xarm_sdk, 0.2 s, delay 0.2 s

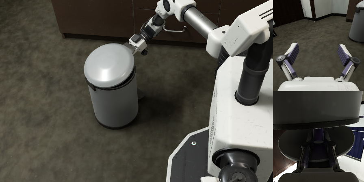R 548 -509 381, 61 75 -27, -77 64 3, 23. L 535 272 352, 75 -65 -7, -66 -74 -15, 96. Camera 230 692 1660, 13 -61 -78, -99 -15 -5
right.set_servo_cartesian([548.4, -509.0, 380.8, 173.9, 74.5, -135.4])
right.set_gripper_position(206)
left.set_servo_cartesian([534.7, 272.4, 352.0, -116.0, -80.5, -105.4])
left.set_gripper_position(850)

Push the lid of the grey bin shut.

right.set_servo_cartesian([549.4, -508.2, 381.5, 173.8, 74.4, -135.4])
right.set_gripper_position(428)
left.set_servo_cartesian([534.2, 273.2, 351.8, -116.0, -80.5, -105.4])
